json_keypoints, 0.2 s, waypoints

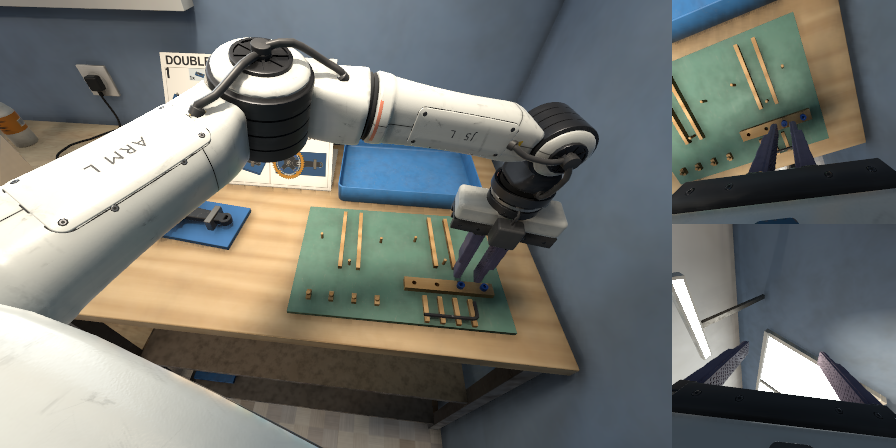R 385 -14 1883, 63 71 32, 44 2 -90, 128. L 486 -78 931, 1 0 -100, 10 -100 0, 22. Base. Head 22 48. Camera 143 30 1359, 62 26 -74, 38 -92 0
{"right": {"points": [309.2, -99.3, 1844.2, 352.3, -15.8, 1949.3, 417.2, -13.1, 1816.4]}, "left": {"points": [485.4, -78.1, 1050.5, 488.1, -98.9, 930.5, 484.0, -57.2, 930.5]}, "base": [0.0, 0.0, 0.000], "head": [0.391, 0.836]}

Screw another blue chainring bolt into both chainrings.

{"right": {"points": [309.1, -99.8, 1844.2, 352.1, -16.3, 1949.4, 417.1, -13.5, 1816.5]}, "left": {"points": [485.3, -77.5, 1047.1, 488.5, -98.6, 927.2, 484.4, -57.0, 927.1]}}
